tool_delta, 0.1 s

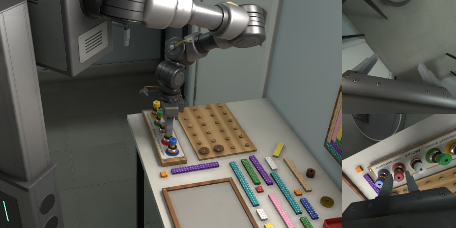R 25 933 1265, 0 100 0, -9 0 100, 33. L -202 840 1739, 0 100 0, -88 0 48, 110. Camera 1010, 2 57 82, 100 -3 0

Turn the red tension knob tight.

R500500500500500500467 L500500500
